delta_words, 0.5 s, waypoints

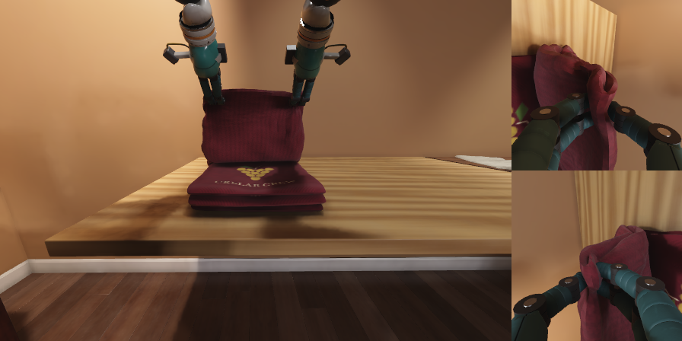R 109 -78 494, 1 59 81, -1 81 -59, 3, tips 0 -16 146, 12 5 146, -12 4 147. L -101 -79 490, 1 58 81, 0 -81 58, 3, tips 0 17 146, 12 -4 147, -12 -3 146. Base. Head 0 14. Camera 164, 0 24 97, 100 0 0

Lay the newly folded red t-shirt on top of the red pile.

R left 1 down 143 near 139 tipaway 1 close 3t500530484i500480489m500478488 L left 1 down 143 near 140 tipaway 2 close 3t500470484i500522488m500520489 E500499
